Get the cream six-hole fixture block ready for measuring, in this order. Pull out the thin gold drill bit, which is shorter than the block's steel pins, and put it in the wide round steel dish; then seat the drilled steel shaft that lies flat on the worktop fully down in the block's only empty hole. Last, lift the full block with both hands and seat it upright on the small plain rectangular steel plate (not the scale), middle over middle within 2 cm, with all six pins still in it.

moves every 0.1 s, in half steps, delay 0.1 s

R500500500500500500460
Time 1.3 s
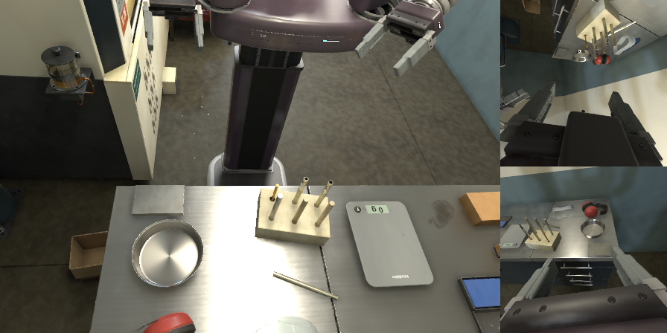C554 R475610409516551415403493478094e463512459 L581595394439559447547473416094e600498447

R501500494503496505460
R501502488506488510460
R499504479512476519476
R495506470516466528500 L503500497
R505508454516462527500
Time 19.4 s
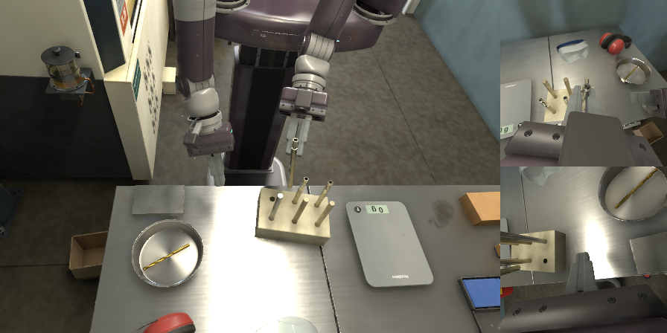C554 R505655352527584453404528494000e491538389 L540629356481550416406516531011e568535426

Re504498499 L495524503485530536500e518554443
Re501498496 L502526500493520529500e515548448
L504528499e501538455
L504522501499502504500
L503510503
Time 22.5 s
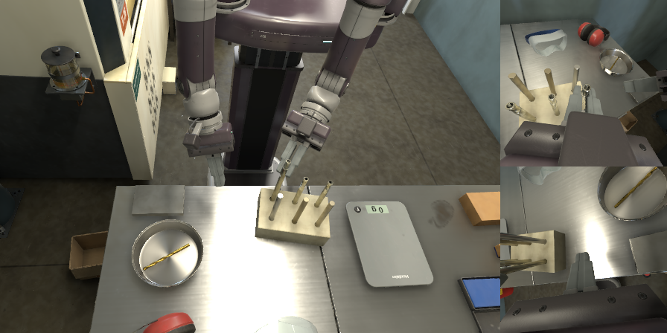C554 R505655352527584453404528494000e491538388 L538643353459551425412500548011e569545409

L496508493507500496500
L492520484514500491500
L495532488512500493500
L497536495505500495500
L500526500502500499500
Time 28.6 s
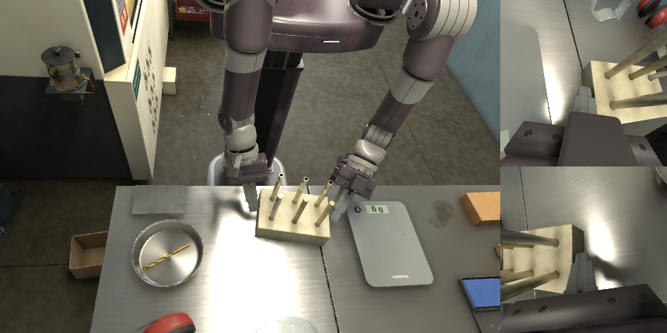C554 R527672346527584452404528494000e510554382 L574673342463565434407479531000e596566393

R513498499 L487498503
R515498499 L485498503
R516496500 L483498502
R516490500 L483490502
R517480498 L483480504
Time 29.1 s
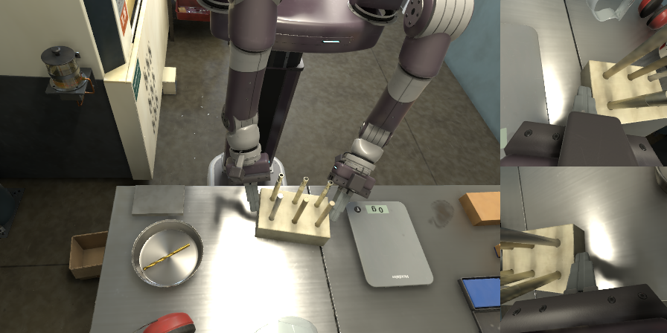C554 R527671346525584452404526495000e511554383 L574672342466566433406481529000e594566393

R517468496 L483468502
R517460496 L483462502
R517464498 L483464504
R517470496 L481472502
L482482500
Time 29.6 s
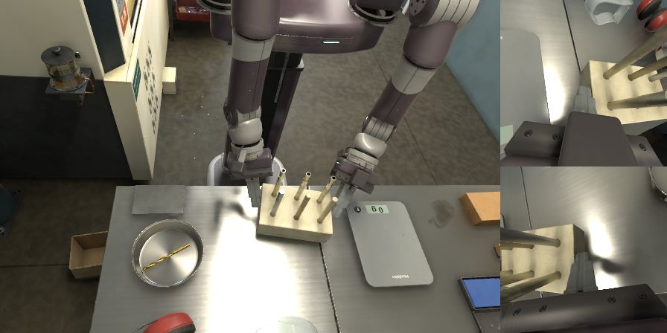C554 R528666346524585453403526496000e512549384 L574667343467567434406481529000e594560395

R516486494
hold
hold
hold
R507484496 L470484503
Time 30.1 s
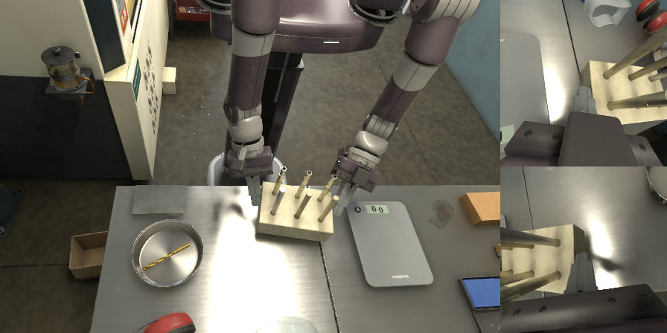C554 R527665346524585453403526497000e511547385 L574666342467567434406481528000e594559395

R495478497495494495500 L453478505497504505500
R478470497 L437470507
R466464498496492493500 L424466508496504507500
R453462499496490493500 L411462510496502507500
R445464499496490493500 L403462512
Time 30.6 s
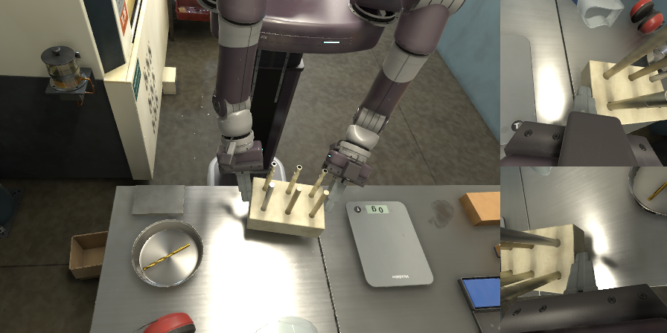C554 R520661347524585454403525496000e505543385 L566662344468567433405482527000e587555397

R440468500 L399466511496504507500
R438474502496492493500 L394474512496504507500
R436482501496492493500 L390480511
R432490502496492491500 L387484510495506505500
R429494504496494491500 L384488511495506505500
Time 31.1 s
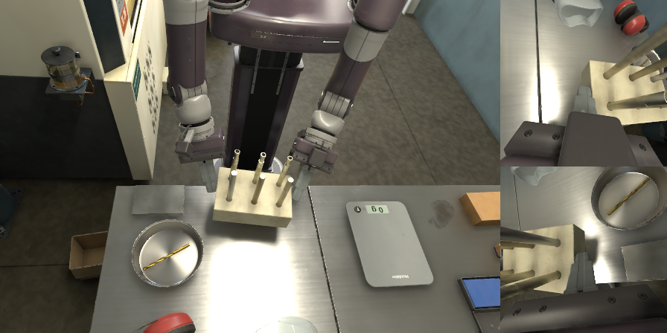C554 R498656348526585455403524491000e486538388 L545657347471568432404481522000e569551402

R524498504500502500500 L524498502500502502510
L565494495500504502505
hold
R514494503
L493500502
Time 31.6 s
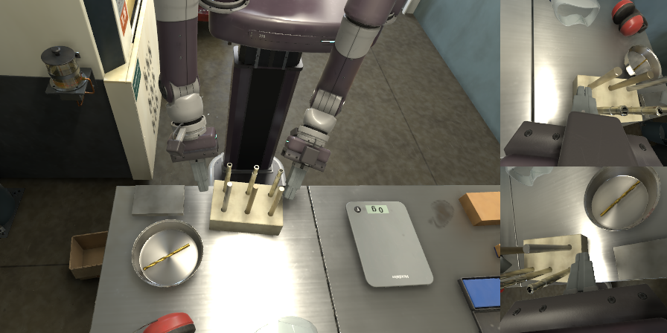C554 R497655348525586455403523491000e485538388 L544657347472568432404481521000e568551403

R492500500
L496498501
hold
hold
L505498503
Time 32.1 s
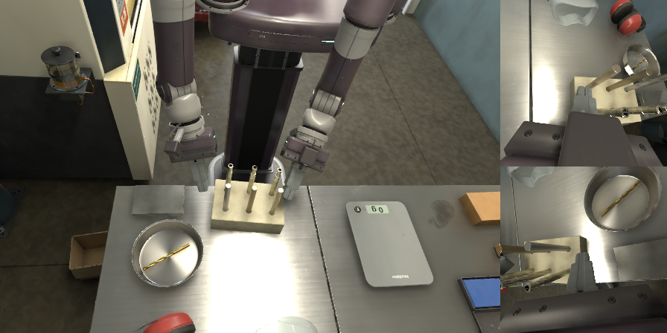C554 R496656348526585455404525491000e485538388 L543657347471567432404481522000e568551402

R501498502
hold
hold
hold
hold
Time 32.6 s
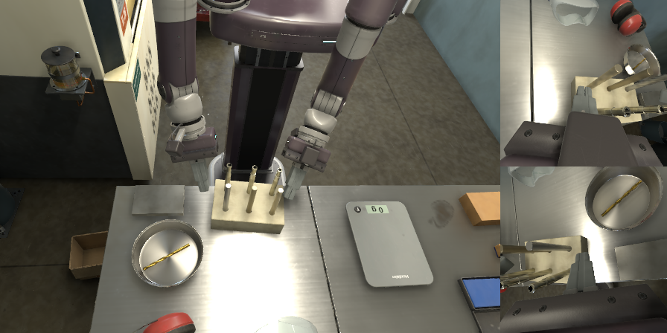C554 R496656348526585455404525491000e485538388 L543657347471567432404481522000e568551402

hold
hold
hold
hold
hold
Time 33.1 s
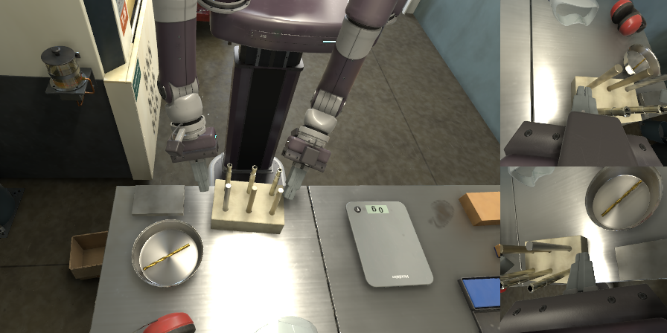C554 R496656348526585455404525491000e485538388 L543657347471567432404481522000e568551402

hold
hold
hold
hold
hold
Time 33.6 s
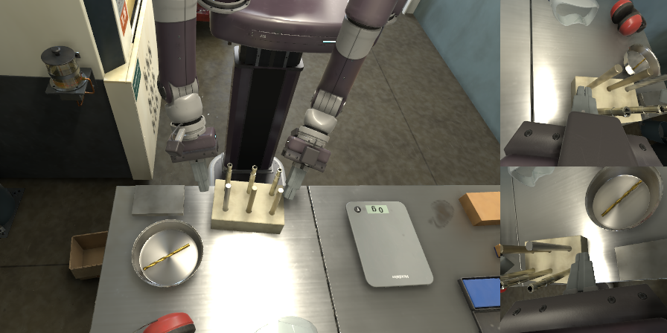C554 R496656348526585455404525491000e485538388 L543657347471567432404481522000e568551402

hold
hold
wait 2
R501500502 L503498503
R501510504 L515502506
R499522504500498500500 L526506510498502501500
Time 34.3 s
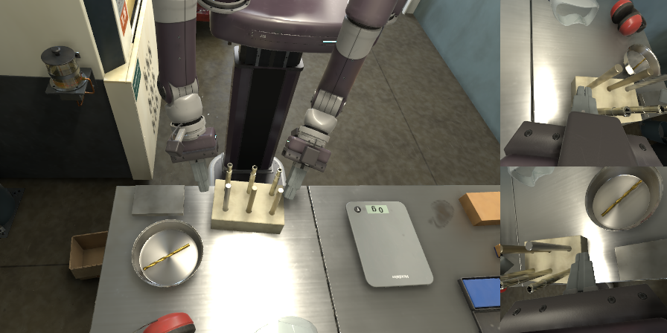C554 R496656348526585455404525491000e485539388 L544657347471567432404481522000e568551402

R499530504498498500500 L536516513497504503500
R499534504499498498500 L536528511497504503500
R499538506499498498500 L523540508497502503500
R499538506 L507546504
R499532506498498500500 L497542503
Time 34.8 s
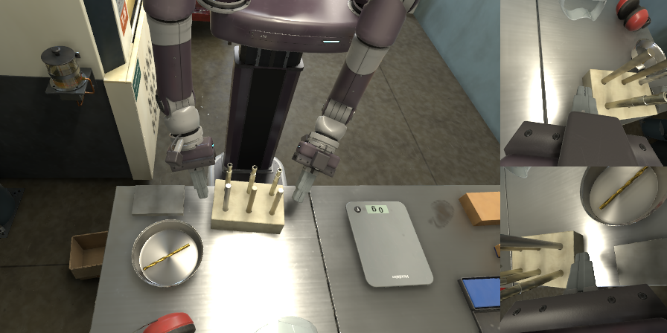C554 R496666349528585455404526489000e482547385 L551665349468565431405479524000e574557400

R499524506 L497532503
R499514506 L499516504
hold
hold
hold
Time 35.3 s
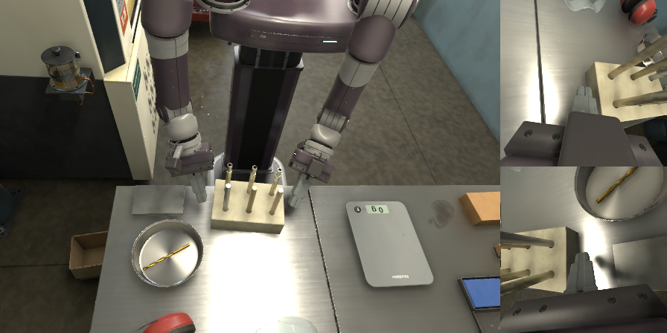C554 R495670349529584454404526488000e481553384 L550671349468565431405479524000e573564399

R502498500500500498500
R502498500
R505500503 L498500501
R511502505 L494502501
R516504504 L489504502
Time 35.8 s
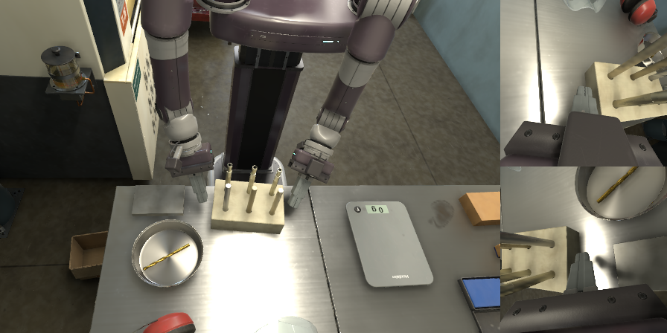C554 R496671350530584455405527488000e481553384 L550671349468565431405479524000e572564399

R518504502 L485504501
R516502500 L485502503
R514498501 L487500503
R514496501 L489498504
R514498501 L489498502
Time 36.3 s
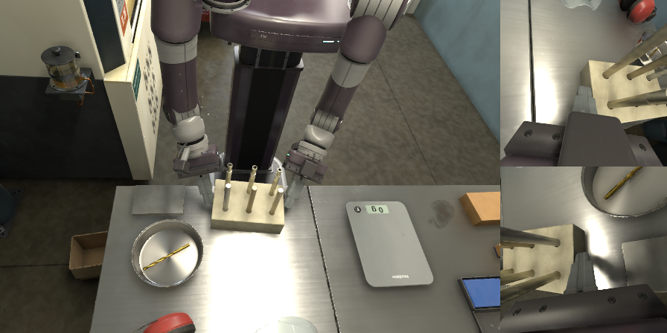C554 R499672350529584454404527488000e484554383 L546672349469565431405480524000e569566399

R516498502 L487500501
R518498502 L485500503
R518492502499498498500 L485494503
R518484502 L485486503
R518474502 L484476500
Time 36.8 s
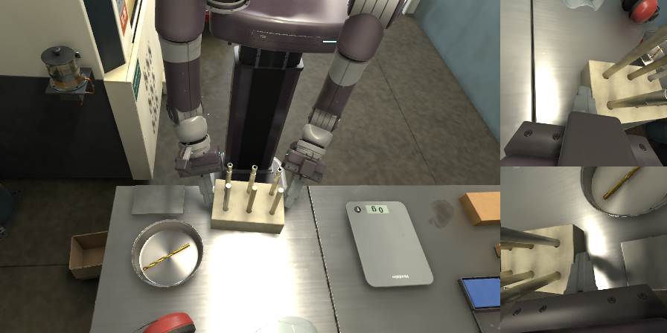C554 R499672350527585454404525490000e486554384 L547672350471566431404481522000e568565400

R516464500 L484464500
R516462500 L484460500
R516468500 L484464500
R516476500 L482474498
L482484498
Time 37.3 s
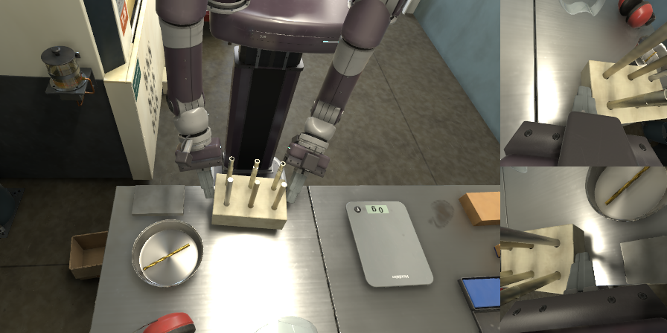C554 R500665350526585455404524489000e486548385 L547666350471567431404481521000e569559401

hold
hold
hold
hold
R508490502 L473486502
R497488505 L462486505
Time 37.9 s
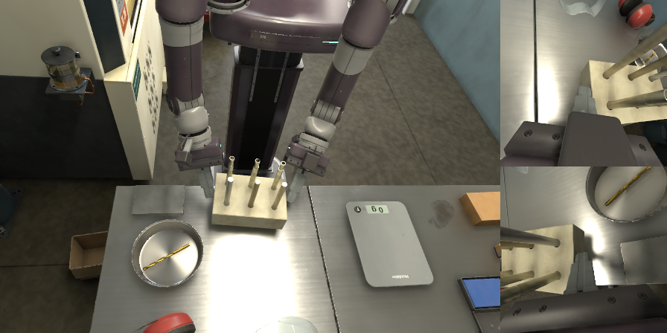C554 R500665350526585455404524489000e486547385 L547666350471567431404480521000e569559401

R484488508 L447484508
R473488510 L438484510
R467486511498496493500 L431482512
R466486512 L429482512
R464488512 L428482509495506505500
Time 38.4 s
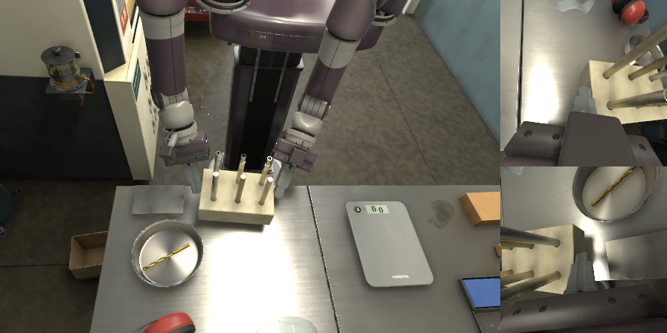C554 R490664352526585455404524488000e478546387 L538665352472567431404480520000e562558404

R465488510 L426482509
R461488507498496491500 L424484507495506505500
R462490505 L425484505
R461492501498496493500 L421484502495506505500
R461494499498496493500 L422484500495504505500
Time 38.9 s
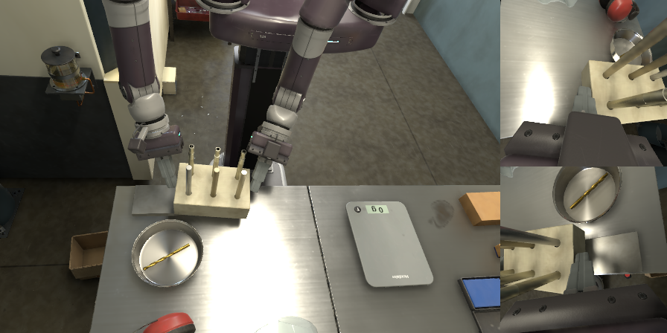C554 R476663354528585456404524486000e466545391 L523664355473567431404480519000e552558409

R461494499498496493500 L422484500
R459494498498496491500 L422484498495506505500
R460494497498496491500 L420484497495504505500
R462494497498496493500 L422484498495504505500
R464494497498496493500 L424482498495504505500
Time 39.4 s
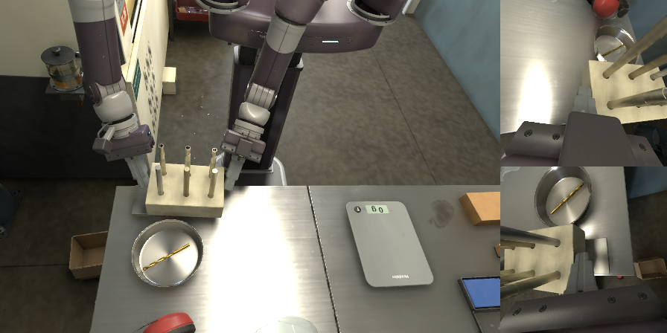C554 R460663352529585456404524483000e456546393 L508665355475567430403481516000e543561413

R466494498500496492500 L426484499495504505500
R473498500 L434486499495504505500
R483502502499498494500 L443490499
R493506502498498493500 L453494499
R501506502 L461494499
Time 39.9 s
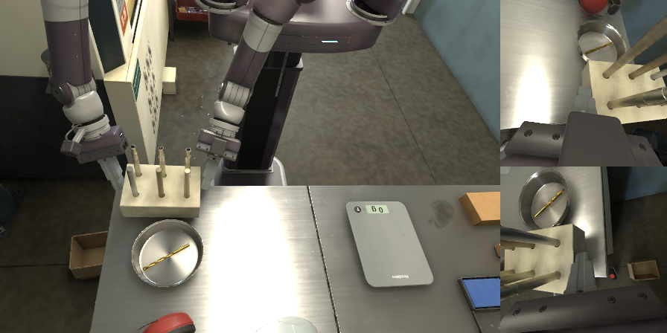C554 R447664351530585457405524481000e449549395 L495666355477567429403481514000e535565415

R512506503 L471494499
R518504504 L478492499
R521504505 L480492499
R519504505 L480492499
R519504507 L480494499
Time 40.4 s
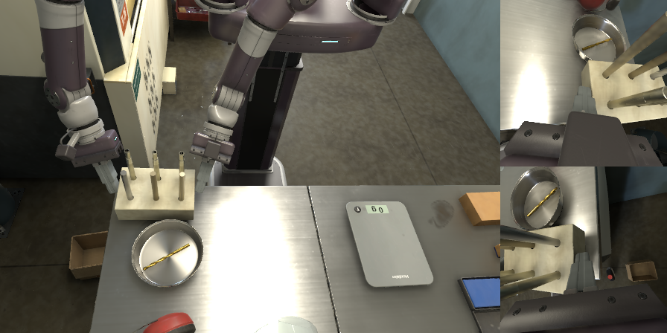C554 R445667350530585457405523480000e447553395 L492669355477567429403481514000e534569415

R521504507 L482498500
R521502505
hold
hold
hold
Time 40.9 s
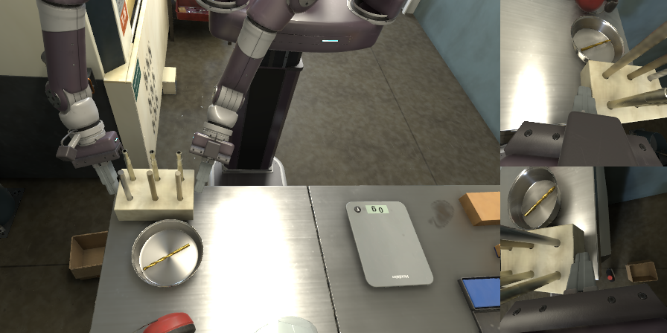C554 R444668351530585456405523480000e446555395 L492669355476565428403480514000e534570415

R514498503 L492498500
R503496503 L502498500
R487490503 L518494502
R468480503 L535484506
R457456508 L547462519
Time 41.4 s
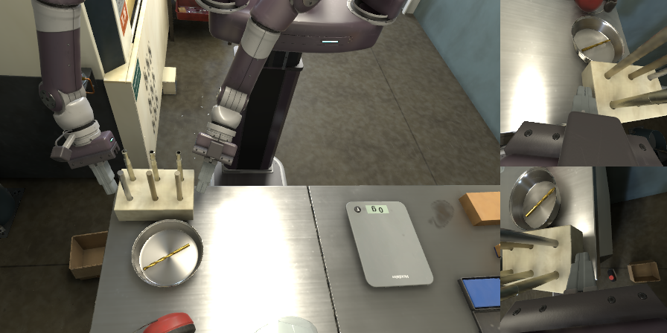C554 R442667350532584457406526480000e445555395 L494668355474565428404479516000e535569415

R451432515500500500540 L552440531500500500540
R448414518500500500540 L554424540500500500540
R450408521500500500540 L554418542500498500540
R450408521500500500540 L552418539500498500540
R453416517500498500540 L549424536500500500540
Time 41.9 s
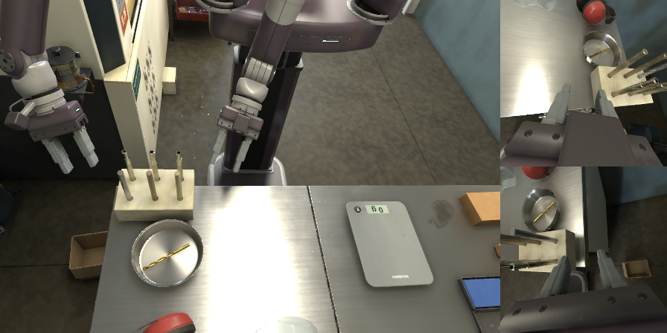C554 R429648355532584457406526480061e442544403 L507651363473565429404479517061e543551419

R466436512500498498519 L539444528500500500518
R477456509 L526462519
R488476505500500500500 L513480507
L505492503
hold
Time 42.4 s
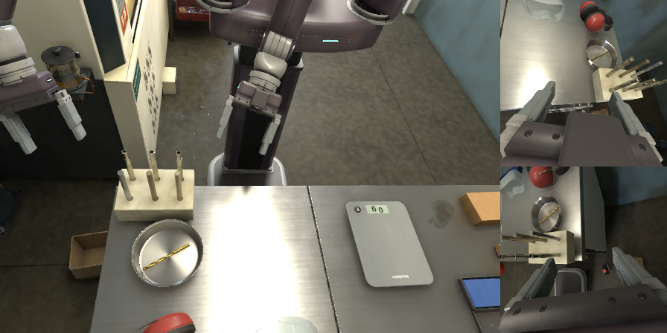C554 R421636357533584457406527479094e441536408 L514640368473565429404479517094e549537423

hold
hold
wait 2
R505496503 L503498503
hold
hold
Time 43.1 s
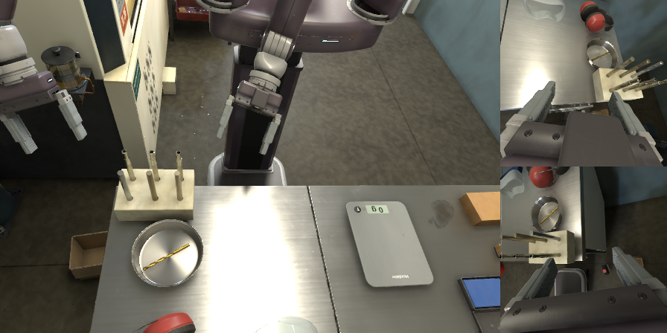C554 R422636357533584457406527479094e441535408 L514640369473565429404479517094e549537424

hold
hold
hold
hold
hold
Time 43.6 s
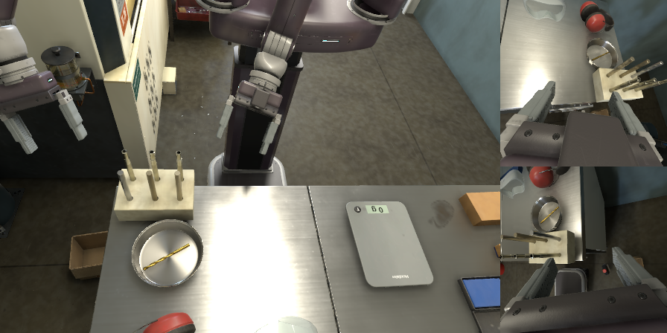C554 R422636357533584457406527479094e441535408 L514640369473565429404479517094e549537424

hold
hold
hold
hold
hold
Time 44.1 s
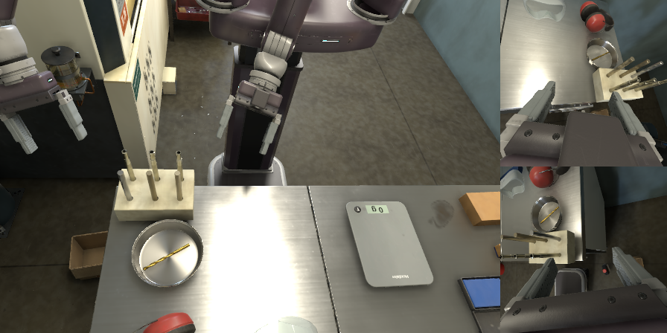C554 R422636357533584457406527479094e441535408 L514640369473565429404479517094e549537424

done
